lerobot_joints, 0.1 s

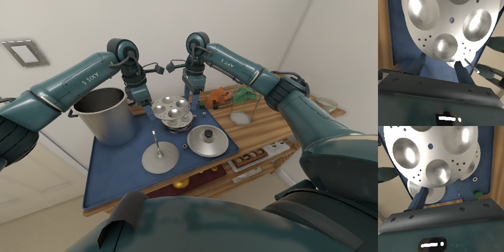R joints 79 38 -63 86 -95 104 -44, 521 -198 177, 0 13 -99, 100 -2 0, 70. L joints 86 5 -72 67 -97 98 -29, 523 -34 175, 1 -14 -99, -100 0 -1, 70. Torso joints 409. Base. Camera 105 -30 479, 66 -26 -70, -37 -93 0
{"right_j1.pos": 79.5, "right_j2.pos": 38.3, "right_j3.pos": -62.8, "right_j4.pos": 85.8, "right_j5.pos": -94.9, "right_j6.pos": 104.5, "right_j7.pos": -43.6, "right_grip.pos": 64, "left_j1.pos": 85.9, "left_j2.pos": 5.0, "left_j3.pos": -71.6, "left_j4.pos": 67.4, "left_j5.pos": -97.4, "left_j6.pos": 98.0, "left_j7.pos": -29.0, "left_grip.pos": 64, "t1.pos": 408.8, "forward.pos": 0.0, "left.pos": 0.0, "turn_left.pos": 0.0}

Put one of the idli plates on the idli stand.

{"right_j1.pos": 82.3, "right_j2.pos": 44.3, "right_j3.pos": -65.4, "right_j4.pos": 97.5, "right_j5.pos": -87.5, "right_j6.pos": 102.6, "right_j7.pos": -36.4, "right_grip.pos": 63, "left_j1.pos": 85.7, "left_j2.pos": 7.6, "left_j3.pos": -69.8, "left_j4.pos": 79.5, "left_j5.pos": -95.0, "left_j6.pos": 100.1, "left_j7.pos": -19.6, "left_grip.pos": 63, "t1.pos": 408.7, "forward.pos": -0.1, "left.pos": 0.0, "turn_left.pos": 0.0}
